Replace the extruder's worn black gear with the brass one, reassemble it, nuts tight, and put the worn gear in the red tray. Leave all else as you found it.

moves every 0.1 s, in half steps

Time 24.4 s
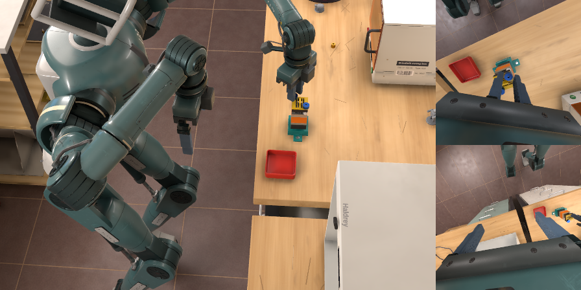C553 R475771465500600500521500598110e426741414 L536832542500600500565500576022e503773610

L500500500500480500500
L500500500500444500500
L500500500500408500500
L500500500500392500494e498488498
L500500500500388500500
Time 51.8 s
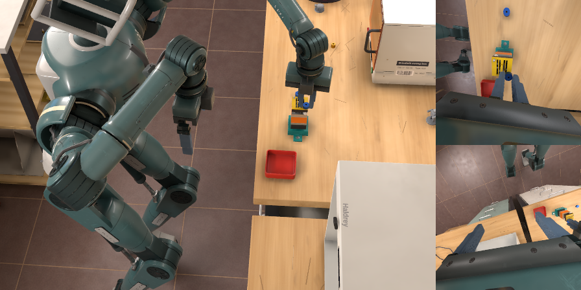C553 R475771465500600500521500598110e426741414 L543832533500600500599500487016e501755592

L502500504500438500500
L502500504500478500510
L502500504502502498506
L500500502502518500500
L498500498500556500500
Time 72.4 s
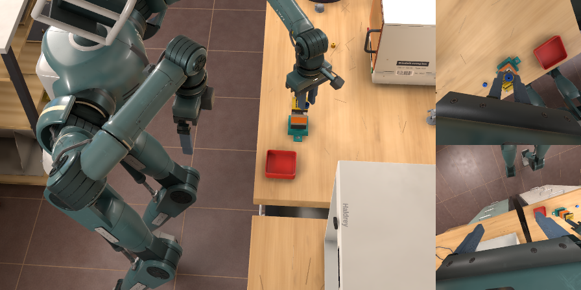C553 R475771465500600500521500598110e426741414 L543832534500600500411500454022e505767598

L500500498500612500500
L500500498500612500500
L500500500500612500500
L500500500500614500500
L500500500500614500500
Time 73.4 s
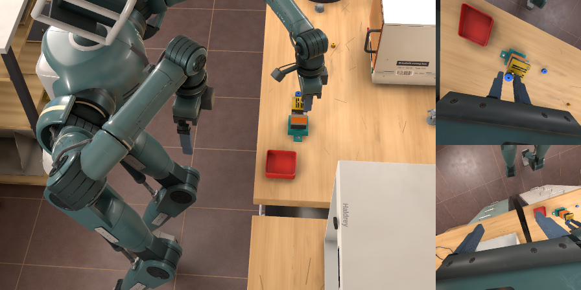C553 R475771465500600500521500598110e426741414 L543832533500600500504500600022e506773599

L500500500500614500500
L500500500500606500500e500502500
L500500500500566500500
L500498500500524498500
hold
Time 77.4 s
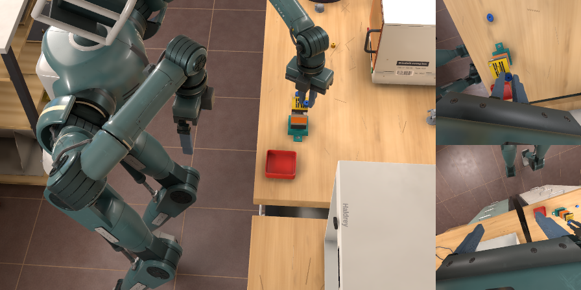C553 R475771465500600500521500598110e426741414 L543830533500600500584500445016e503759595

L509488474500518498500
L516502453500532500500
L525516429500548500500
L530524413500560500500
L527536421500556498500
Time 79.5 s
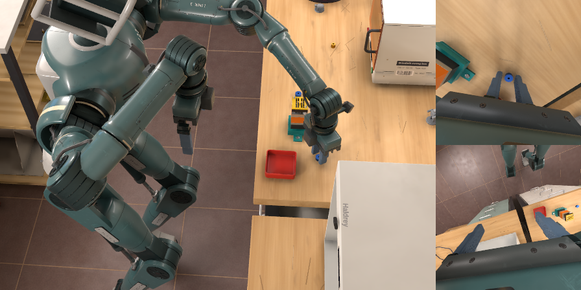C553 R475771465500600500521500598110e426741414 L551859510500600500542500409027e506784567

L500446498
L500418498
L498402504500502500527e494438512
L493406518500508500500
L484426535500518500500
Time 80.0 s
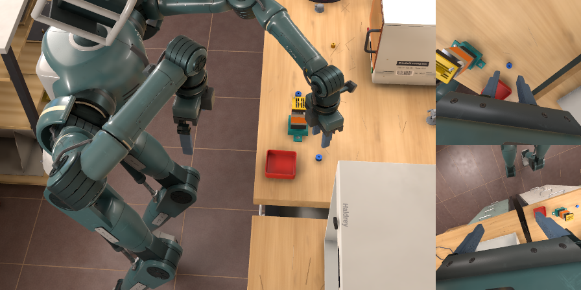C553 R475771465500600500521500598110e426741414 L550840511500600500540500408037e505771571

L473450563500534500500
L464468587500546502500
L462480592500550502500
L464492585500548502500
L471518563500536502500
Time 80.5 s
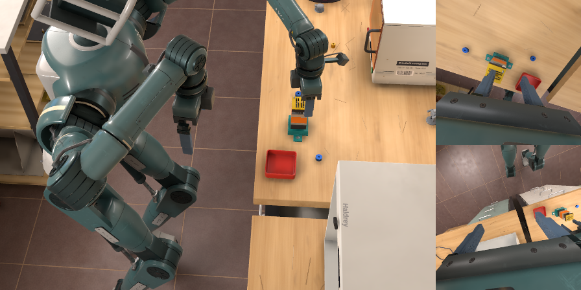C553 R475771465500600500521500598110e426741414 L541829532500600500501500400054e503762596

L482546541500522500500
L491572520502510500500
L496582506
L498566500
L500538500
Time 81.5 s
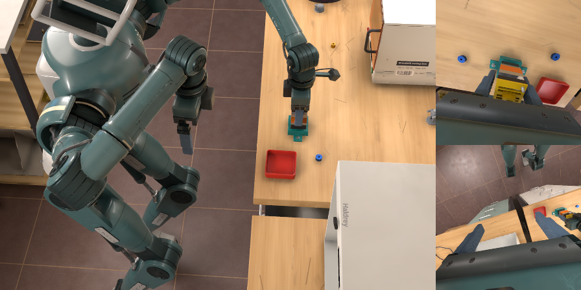C553 R475771465500600500521500598110e426741414 L539848538500600500491500400054e505770601

L500500500500500500460
L500500500500500500460
L500500500502500500460
L500500500500500500490
L500500500500500500490
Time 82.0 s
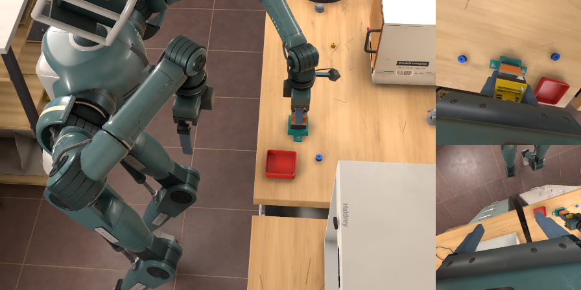C553 R475771465500600500521500598110e426741414 L539848538500600500491500400042e505770601

L500500500500500500490
hold
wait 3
L500484500
L502464500
L502442500
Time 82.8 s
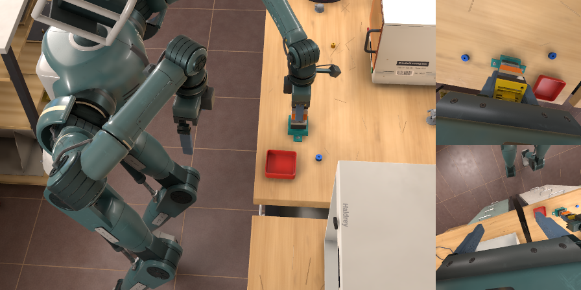C553 R475771465500600500521500598110e426741414 L539843538500600500491500400042e505768601

L500428500
L502424500e488462503
L502432500e488464499
L508454506500494500500
L515480513500488500500
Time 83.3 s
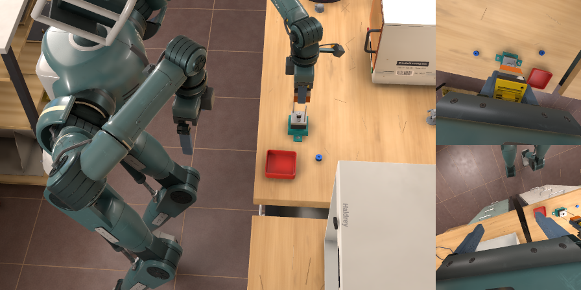C553 R475771465500600500521500598110e426741414 L540827538500600500494500400042e502760602

L527508521500476500500
L539528532500466500500
L548540540500458500500
L552546542500456500500
L548546538502458500500
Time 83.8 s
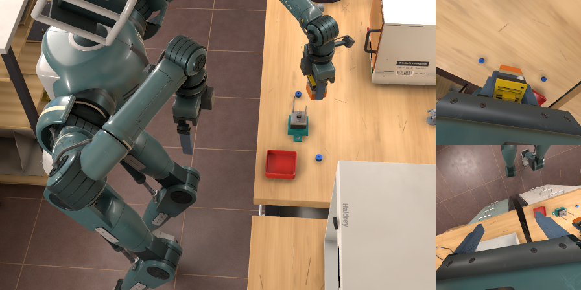C553 R475771465500600500521500598110e426741414 L552836548499600499528500404042e503765604

L541546534502464498500
R500500500 L525552521500478498500
L512562510500490500500
L504570502
L500570500
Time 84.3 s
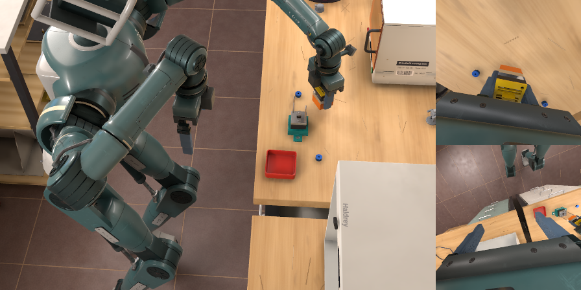C553 R475771465500600500521500598110e426741414 L556852552499600500542501409042e506773602

L498554500500500498500
L500534500
L500520500
L500512500
hold
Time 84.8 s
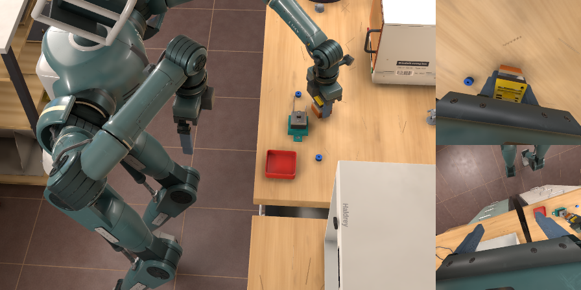C553 R475771465500600500521500598110e426741414 L557859552500600500542500409042e506778601

L500502500
hold
hold
L500504500500500500512
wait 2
L500498500
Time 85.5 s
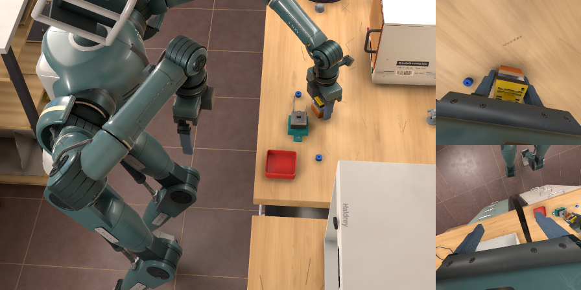C553 R475771465500600500521500598110e426741414 L557860552500600500542500409054e507779601

L500484500
L500460500
L498432498500502500500
L496410496500508500500e490448506
L483402485500528500500
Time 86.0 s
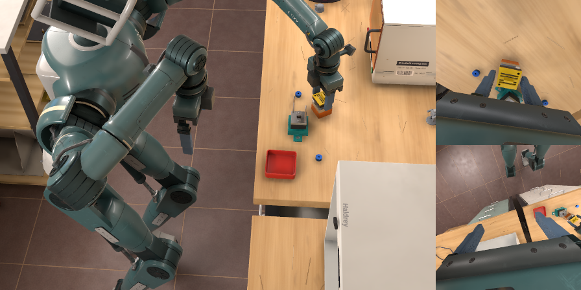C553 R475771465500600500521500598110e426741414 L556847551500600500539500408054e505771603

L463408470500558500500
L450420458500580502500
L444430452500592502500
L446452456500586500472
L455478464500570500500
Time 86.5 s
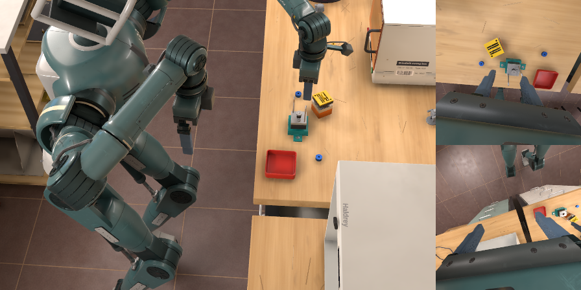C553 R475771465500600500521500598110e426741414 L543826541500600500471500404049e502762604

L471516477500548502500
L485554487500526502500
L494572496500510500500
L496566500
L498544500
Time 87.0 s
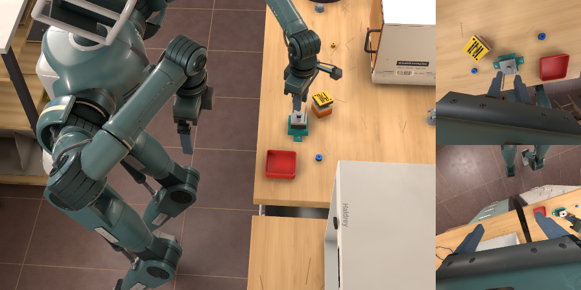C553 R475771465500600500521500598110e426741414 L539838538500600500449500414026e504767602

L500520500
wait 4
L500500500
hold
hold
L500512500
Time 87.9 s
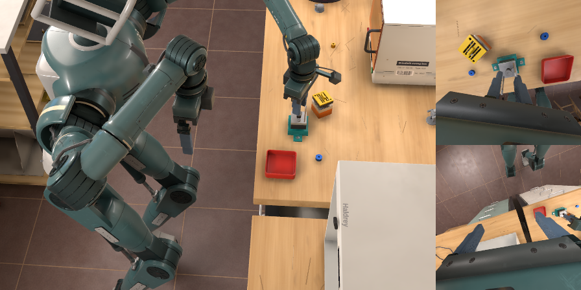C553 R475771465500600500521500598110e426741414 L539841538500600500449500414026e505769602

L502524500e502504494
L502526500
L500518500
hold
hold
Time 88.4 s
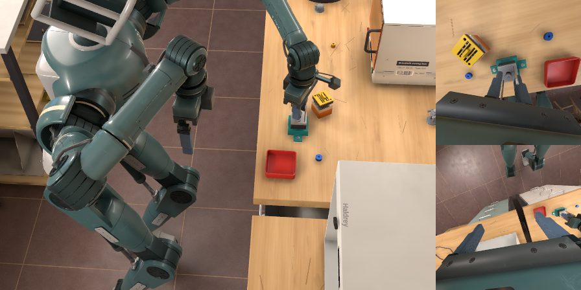C553 R475771465500600500521500598110e426741414 L539846538500600500450500414026e505770601

L500500500
hold
L500500500500500500474
hold
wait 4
L500494500
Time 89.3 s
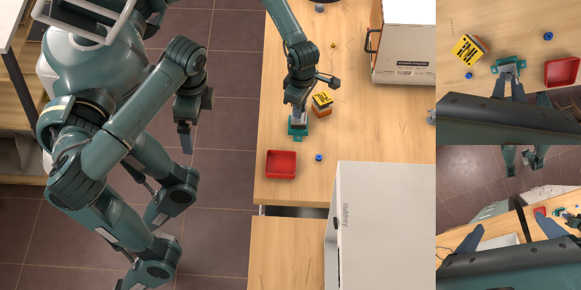C553 R475771465500600500521500598110e426741414 L539846538500600500450500414014e505770601

L500490500
L500484500
L502478500
L502470500
L502464500
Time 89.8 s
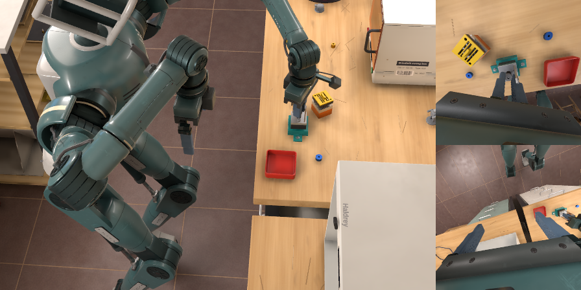C553 R475771465500600500521500598110e426741414 L539845538499600500449500414014e505769602

hold
hold
hold
L498502500
L498500500
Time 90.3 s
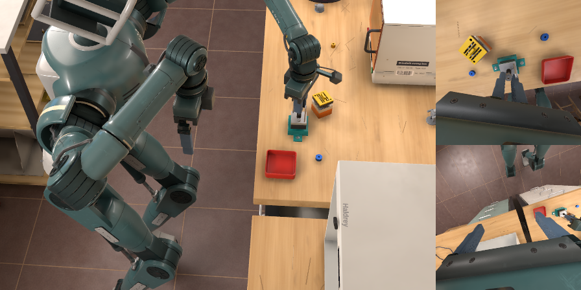C553 R475771465500600500521500598110e426741414 L539841538500600500450500414014e504768602

hold
hold
hold
L500478500
L500454500
L504440496
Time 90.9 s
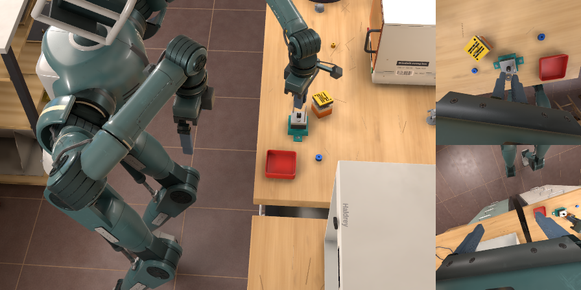C553 R475771465500600500521500598110e426741414 L539836538500600500449500414014e504766602

L510444490
L523468479500504500500
L535498469500506500500
L550524458500506500500
L560544448500508500500
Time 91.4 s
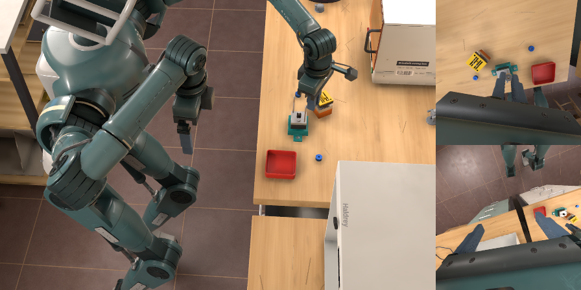C553 R475771465500600500521500598110e426741414 L548832530499600500446499416014e505766593

L558558448500508498500
L550566456500506498500
L533580471500504498500
L519590487
L508584496500502498500
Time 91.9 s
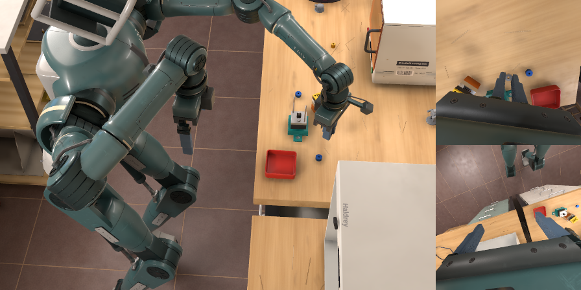C553 R475771465500600500521500598110e426741414 L558852522499600500443500418014e508781576

L502568498
L500546500
L500526500
L500510500
hold
hold
L500502500500500500512
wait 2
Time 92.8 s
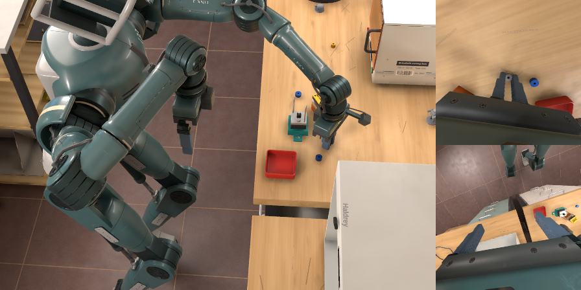C553 R475771465500600500521500598110e426741414 L558861521500600500442500418014e507787574

hold
hold
hold
hold
hold
L500488500
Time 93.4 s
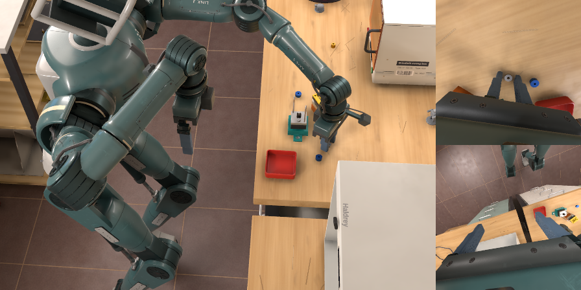C553 R475771465500600500521500598110e426741414 L558861521500600500442500418026e507788574

L500464500
L494438506500498500497
L485420513
L471414525500496500500e498434552
L456420538500494502500e493432568
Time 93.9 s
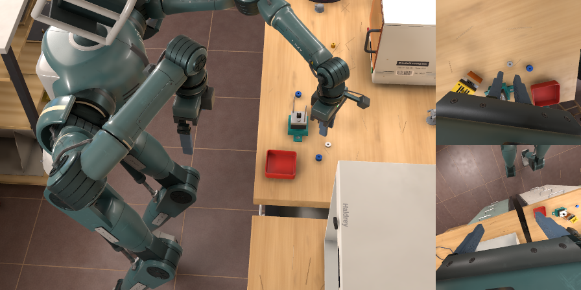C553 R475771465500600500521500598110e426741414 L555844524501600500443500418023e508776582

L446428546500492502500e487436576
L444432548500492502500
L450448544500494502500
L460470536500494502500
L471504525
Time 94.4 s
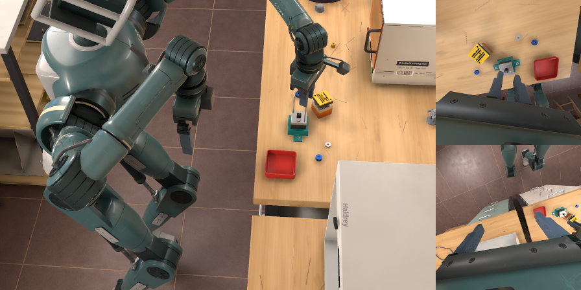C553 R475771465500600500521500598110e426741414 L542829536500600500449500414023e503763600

L481542515
L492568508
L498578502
L500568500
L500546500
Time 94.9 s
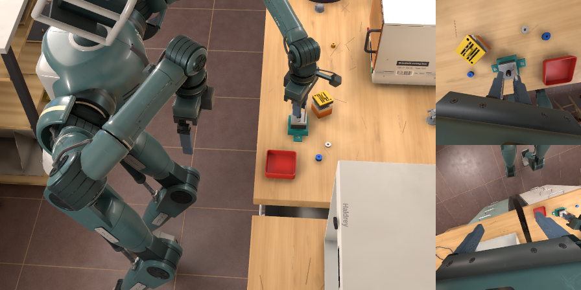C553 R475771465500600500521500598110e426741414 L539845538500600500449500414023e505770602

L500522500
hold
hold
hold
L500500500500500500477
hold
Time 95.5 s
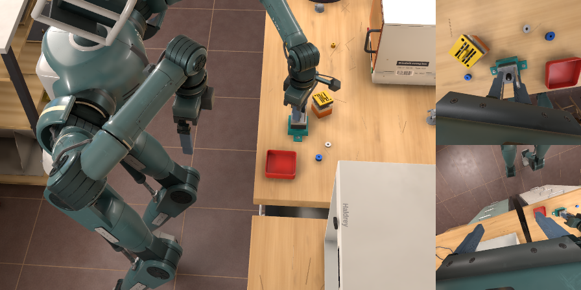C553 R475771465500600500521500598110e426741414 L539847538500600500449500414019e505771601

hold
L500500500
hold
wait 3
L500488500
L500474500
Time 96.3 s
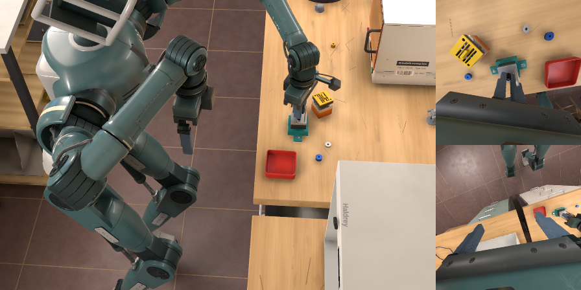C553 R475771465500600500521500598110e426741414 L539846538500600500449500414010e505771601

L500450500
L500432500500498500500
L500426496e488458499
L498434490500496500500e490462492
L491462476500494500500e497478482
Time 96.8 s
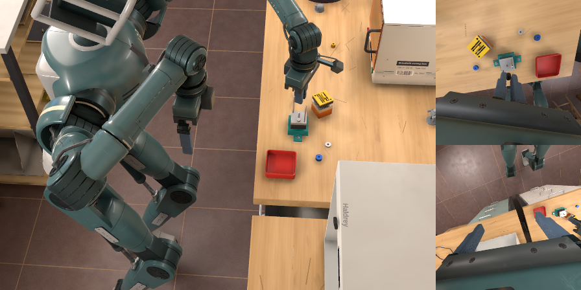C553 R475771465500600500521500598110e426741414 L539829536500600500451500413010e503763602

L484494461500490500500e503494472
L478526445500484500500
L473548435500480500500
L471558429500478500500
L471558427500478500500
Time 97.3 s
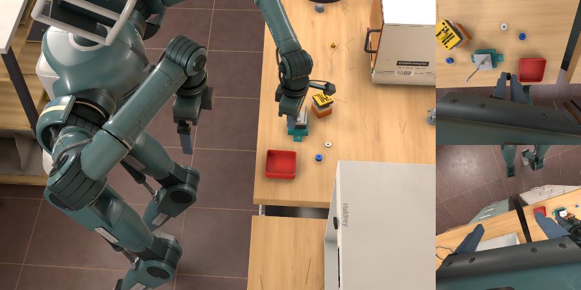C553 R475771465500600500521500598110e426741414 L532839520500600500466500406010e505765589

L471558427500478500500
L471556429500478500500
L476546443498482500500
L484532459498488500500
L493516480
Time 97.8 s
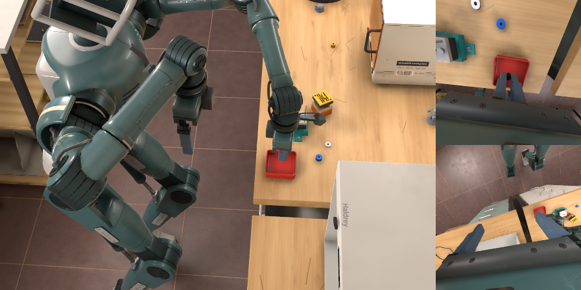C553 R475771465500600500521500598110e426741414 L526851505499600500482500402010e506772574

L496506492500498500500
hold
hold
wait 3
L500518502
L500536502
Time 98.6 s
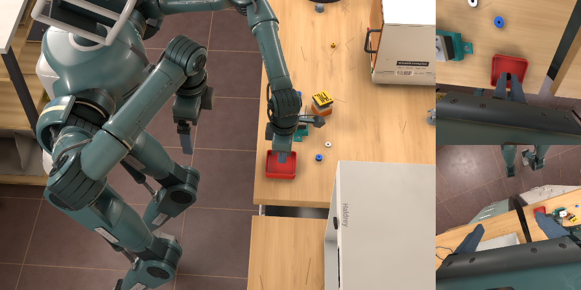C553 R475771465500600500521500598110e426741414 L526851504500600500482500402010e506773573

L500538500
L500524500
L500512500
hold
hold
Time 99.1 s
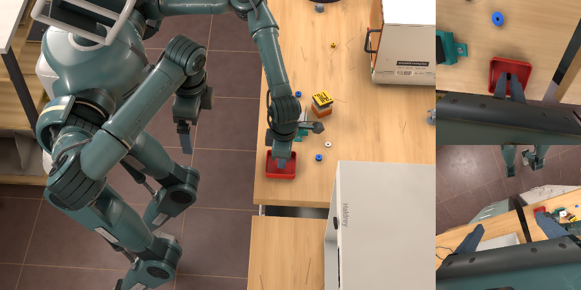C553 R475771465500600500521500598110e426741414 L526858504500600500482500402010e506776572

hold
L500504500500500500513
hold
hold
hold
L500484500
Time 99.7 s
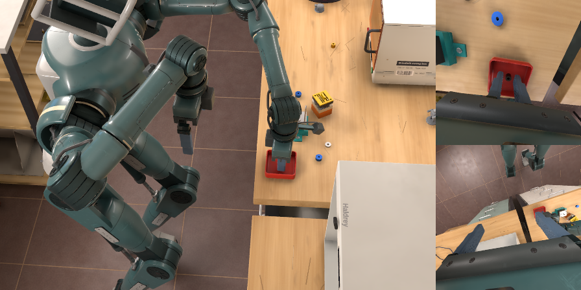C553 R475771465500600500521500598110e426741414 L526858504499600500482500402023e506776572

L500458500
L500430500
L500406500
L502394500
L502392500
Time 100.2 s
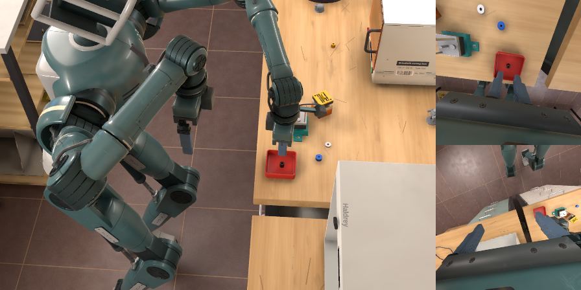C553 R475771465500600500521500598110e426741414 L526839505500600500482500402023e505766575

L506408508500496500500e486450511
L511434524500492500500
L520466549500488500500
L529496573500482500500
L536516590502476500500
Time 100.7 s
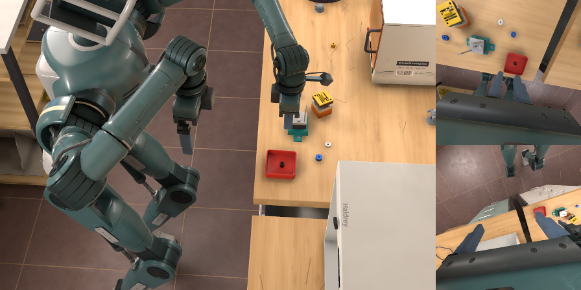C553 R475771465500600500521500598110e426741414 L529824512500600499489499401023e503758584

L540526598502474500500
L540528598500474500500
L540528600500472500500
L540526600500472500500
L542526600500474500500
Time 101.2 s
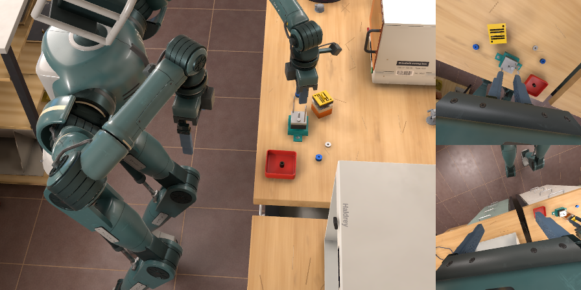C553 R475771465500600500521499598110e426741414 L541831541500600500516500401023e502762604

L540526598500474500500
L540526598502474500500e486512549
L542526600502474500500e486510543
L542526600500474500500
L540526600500474500500
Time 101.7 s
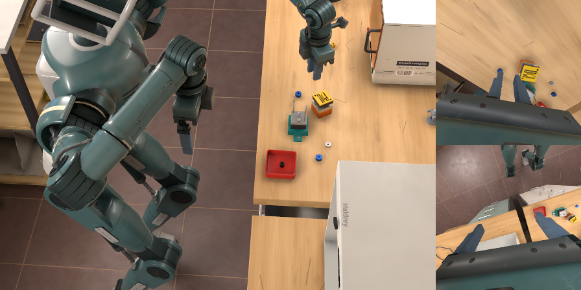C553 R475771465500600500521500598110e426741414 L552838568500600500540500408023e499766618

L540528600502472500500
L542526598502472500500
L542526598500474500500
L542526600500474498500
L540526600502474498500e499534514
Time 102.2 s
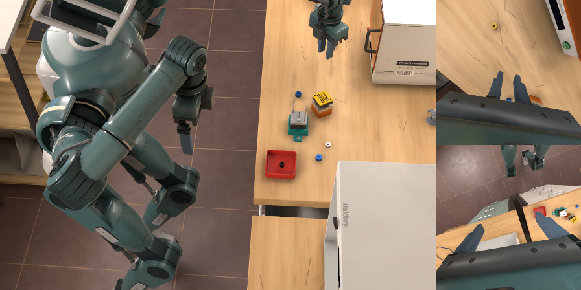C553 R475771465500600500521500598110e426741414 L562844592499600499560500420023e497773625

L540524596502474500500e504540504
L538524592500476500500e508534494
L531528573500480498500
L520532545502488498500
L509526520
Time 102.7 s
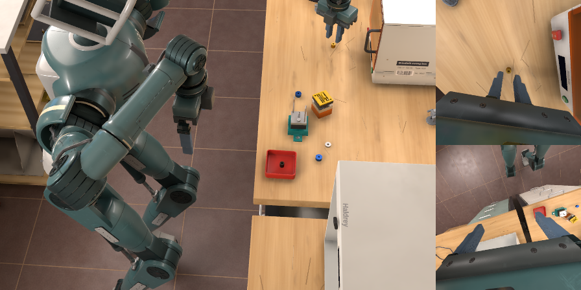C553 R475771465500600500521500598110e426741414 L571852615500600499575500434023e499782624

L504512506500498500500
L500502500
hold
hold
hold
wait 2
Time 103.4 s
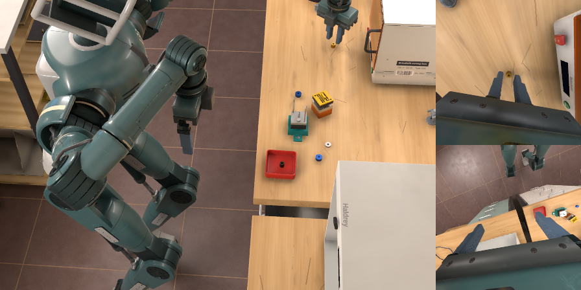C553 R475771465500600500521500598110e426741414 L572854616500600500576500435023e499783623

L500512498
L500522494
L500524494
L500516498
L500508500
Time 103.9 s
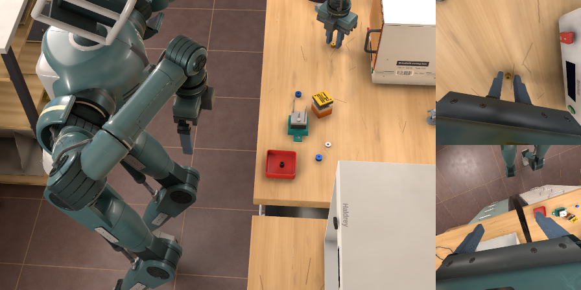C553 R475771465500600500521500598110e426741414 L572859615500600500576500435023e500785622

hold
hold
L498500500500500500477
hold
L500500502
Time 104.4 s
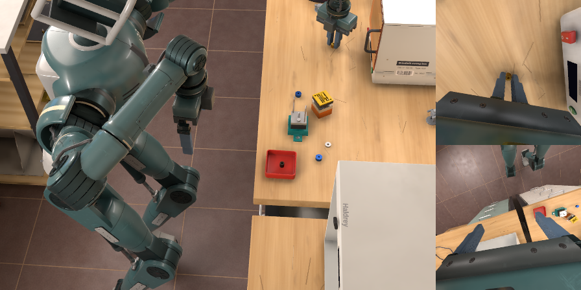C553 R475771465500600500521500598110e426741414 L572859615500600500576500435012e499785623

hold
hold
hold
L498488494500504500500
L495476484500508500500
